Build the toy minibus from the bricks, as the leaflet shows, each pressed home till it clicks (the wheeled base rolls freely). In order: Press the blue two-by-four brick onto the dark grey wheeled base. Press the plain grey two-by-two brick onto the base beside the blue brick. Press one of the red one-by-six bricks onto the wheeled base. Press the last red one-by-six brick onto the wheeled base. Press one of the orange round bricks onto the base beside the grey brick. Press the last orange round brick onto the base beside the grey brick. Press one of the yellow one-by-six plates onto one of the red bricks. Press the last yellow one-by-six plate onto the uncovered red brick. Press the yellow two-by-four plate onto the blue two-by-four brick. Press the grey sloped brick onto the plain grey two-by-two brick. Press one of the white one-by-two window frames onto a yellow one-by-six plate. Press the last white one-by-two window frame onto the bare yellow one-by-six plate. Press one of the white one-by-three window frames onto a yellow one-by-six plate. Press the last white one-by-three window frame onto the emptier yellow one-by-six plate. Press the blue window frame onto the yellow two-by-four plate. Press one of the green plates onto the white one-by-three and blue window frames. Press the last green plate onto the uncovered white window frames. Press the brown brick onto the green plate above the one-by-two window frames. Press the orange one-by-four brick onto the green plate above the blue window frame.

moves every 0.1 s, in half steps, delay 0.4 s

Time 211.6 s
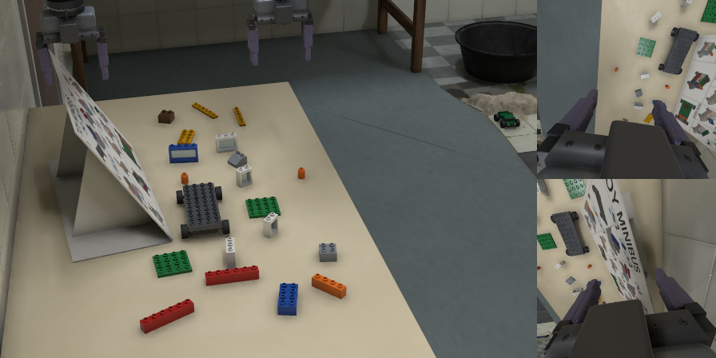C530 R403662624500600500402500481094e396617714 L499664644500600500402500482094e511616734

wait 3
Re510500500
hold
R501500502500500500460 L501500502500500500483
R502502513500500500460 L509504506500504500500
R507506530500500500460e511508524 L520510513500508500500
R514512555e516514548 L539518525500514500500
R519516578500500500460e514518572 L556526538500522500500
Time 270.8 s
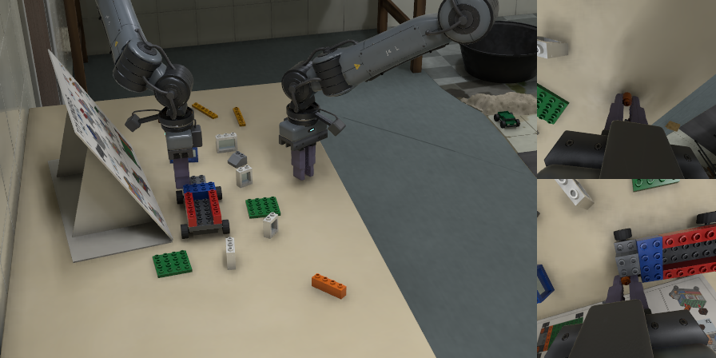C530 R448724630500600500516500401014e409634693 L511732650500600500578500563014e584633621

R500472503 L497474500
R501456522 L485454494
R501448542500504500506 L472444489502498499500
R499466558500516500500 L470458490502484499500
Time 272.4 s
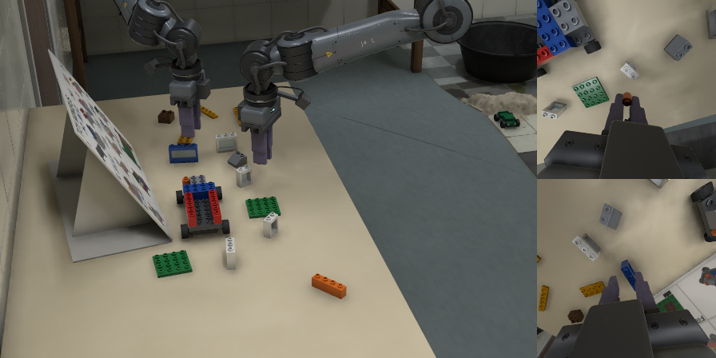C530 R450716676500600500470500405029e398625734 L488717641500600500536500593014e575639639

R503508600498530501500 L450492480500466500500
R502506602500530500500 L457494483500470500500
R502508602500530500500 L466498488500474500500
R504508595498528501500 L478508491500484500500
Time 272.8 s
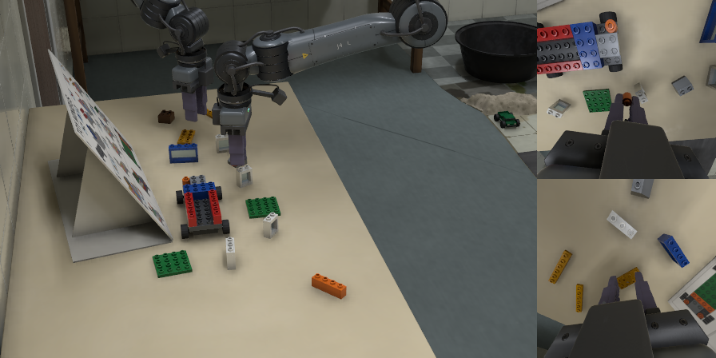C530 R450718699500600501449501414029e391613745 L475715637500600500510500600014e564642642

R504506582498526501500 L489516496
R503504560500518500500 L495512496
R501504537500510500500
R499502516500506500500
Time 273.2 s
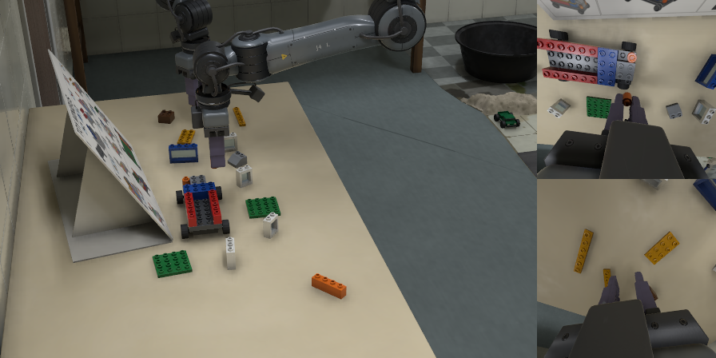C530 R451720722500600500431500427029e391606753 L466714633500600500486500599014e555644642

hold
hold
hold
R499512498 L500508503
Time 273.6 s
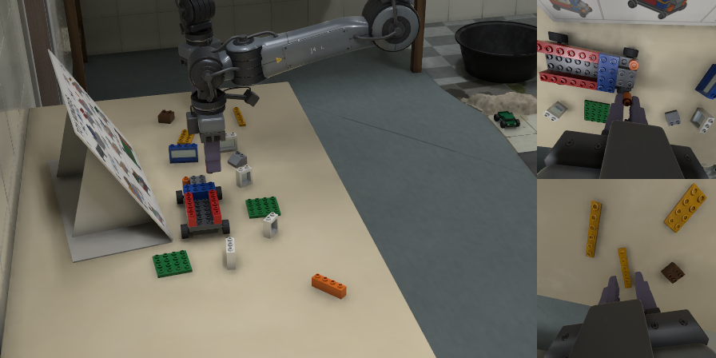C530 R452721736500600500422500438029e392604758 L464716632500600500484500599014e552644642

R499524498500502500500 L500514503
R500542500 L500520500
R502552499 L500522500
R502546499 L498520501
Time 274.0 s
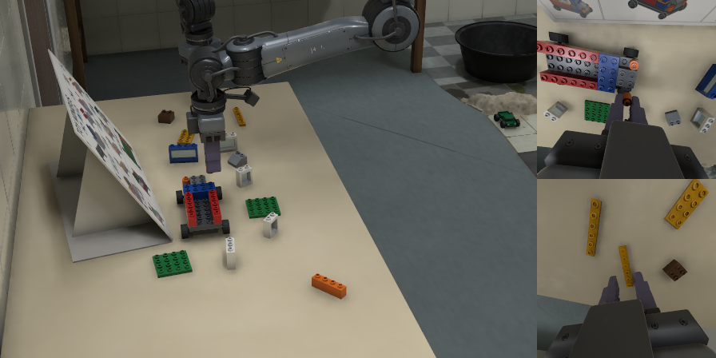C530 R452721736500600500421500439029e392604758 L464717632500600500484500599014e552644642

R500534500500500500471 L496516501
R500518500 L496510501
L500508500
L500506500
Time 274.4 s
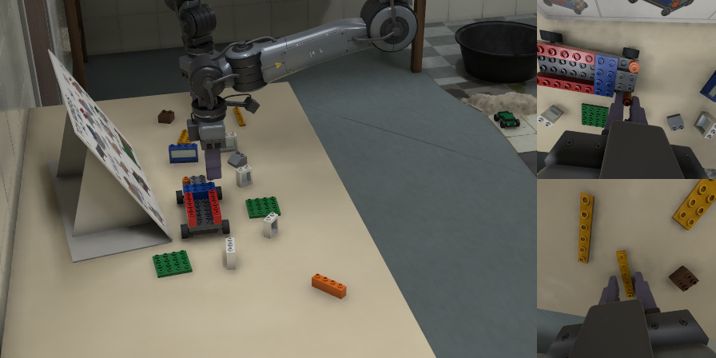C530 R452730736500600500420500439029e395608757 L464721633500600500484500599014e552644642

L500506500
R498500501
hold
hold
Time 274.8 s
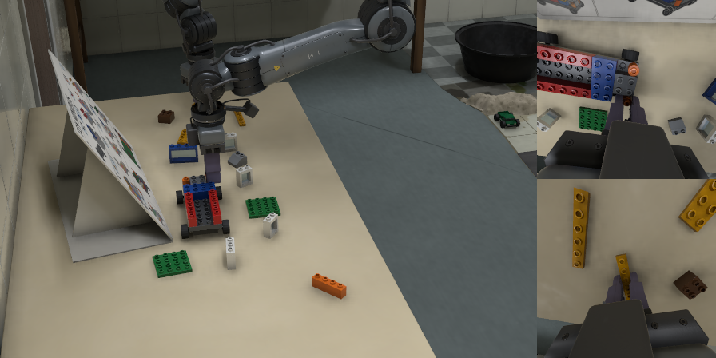C530 R452734736500600500420500440015e397611756 L464723633500600500484500599014e550644642

hold
hold
L500504500
hold
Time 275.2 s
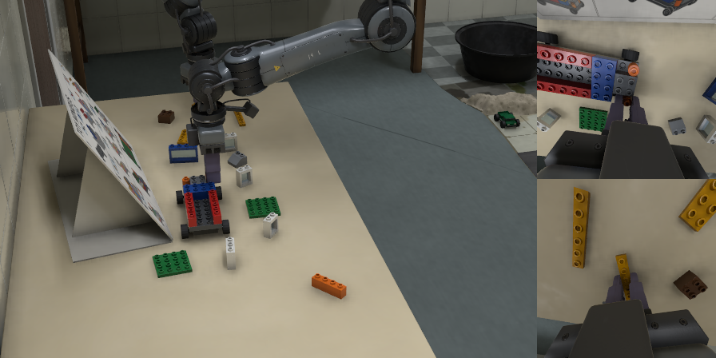C530 R452734736500600500420500440015e397611756 L464723633500600500484500599014e550644642

L500502500
L500498500
hold
hold
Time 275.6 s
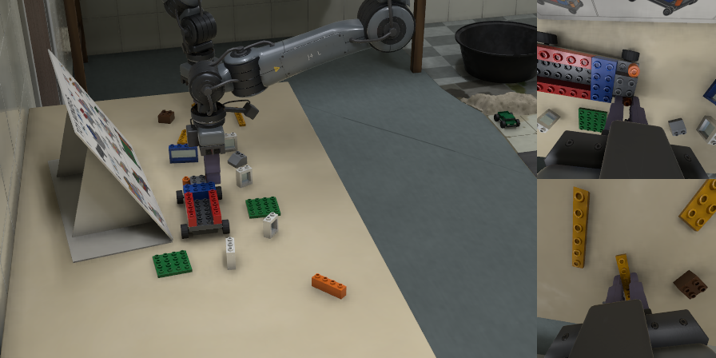C530 R452734736500600500420500440015e397611756 L464724633500600500484500599014e550644642

hold
L503502500
L503506500
L501508502
L501508502
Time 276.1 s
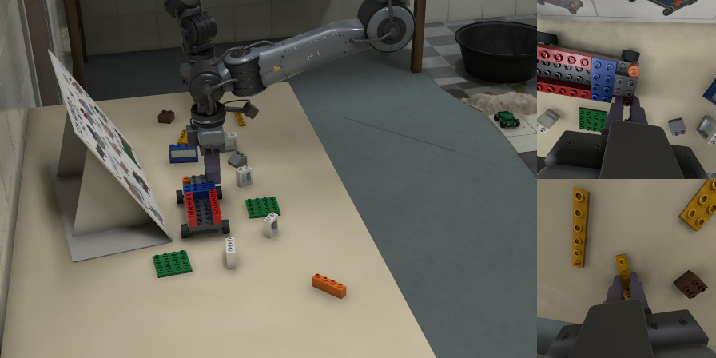C530 R452734736500600500420500440015e397611756 L464724633500600500484500599014e550644642

L503508500
hold
hold
hold
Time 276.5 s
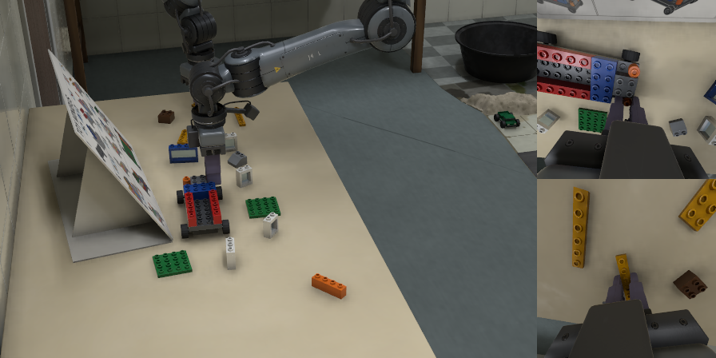C530 R452734736500600500420500440015e397611756 L464724633500600500484500599014e550644642

L501506502
L500504500499500498510
L500504500499500498509
L500504500500500500500
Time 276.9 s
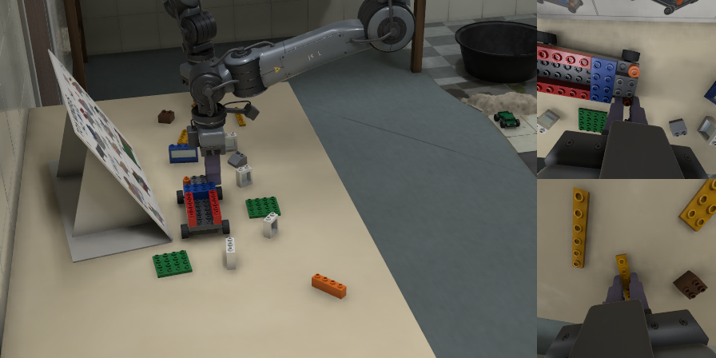C530 R452734736500600500420500440015e397611756 L464724633500600500484500599014e550644642

hold
R500498500 L500498500
R500486500 L500486500
R500472497 L503476500
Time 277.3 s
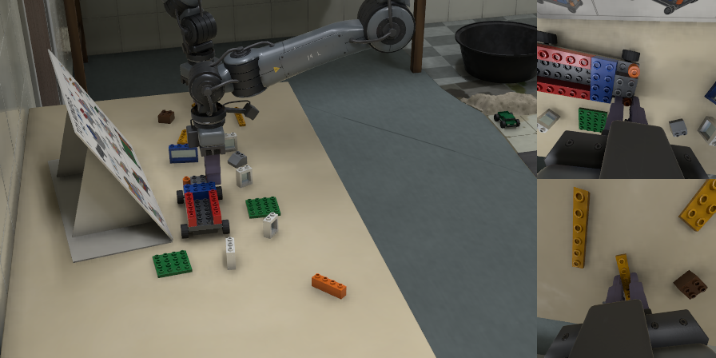C530 R452734736500600500420500440015e397611756 L464724633500600500484500599018e550644641

R502450486 L516466501500496500500
R503434468500502500500e474474499 L534464502500492500522
R507444440500506500500 L559476505500484500500
R509464413500512500500 L578488506500476500500
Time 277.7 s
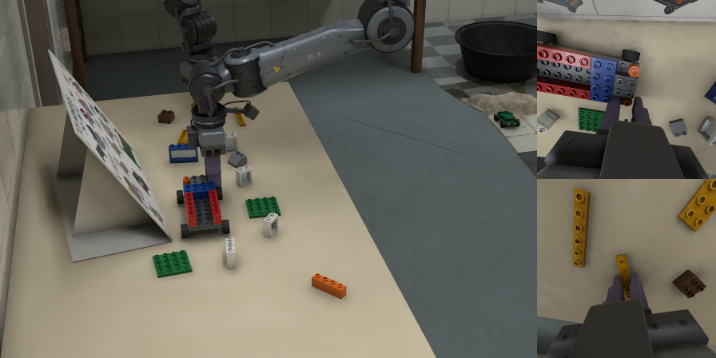C530 R452733736500600500420500440015e397610756 L464723633500600500484500599023e550644641

R516482398500514500500 L592496506500472500500
R513492395500512500500 L595498506500470500500
R510496394500510500500 L594498509500472500500
R510498394500510500500 L592498508500472500500
